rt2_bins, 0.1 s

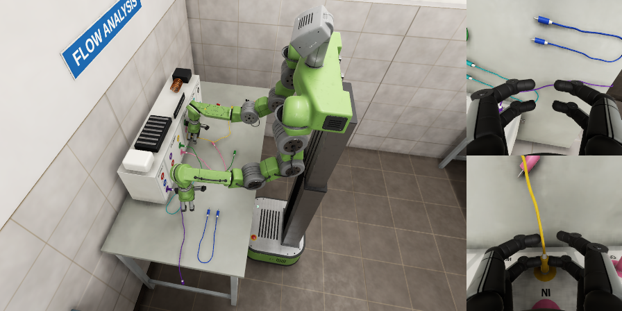R 600 -176 53, 13 0 -99, 0 100 0, 23, tips 19 -12 135, 18 28 145, -18 11 130, -18 -11 130. L 478 315 141, 0 0 -100, -24 97 0, 26, tips 18 21 130, 18 -21 131, -18 -21 131, -18 21 130. Base. Camera 163 896 1284, 11 -62 -78, -98 -17 0

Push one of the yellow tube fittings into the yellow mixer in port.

0 128 128 128 128 128 128 207 128 128 128 128 128 128 128 128 128 128 128 128 129 128 128 128 128 128 203 128 128 128 128 128 128 128 128 128 128 128 128 128 128 128
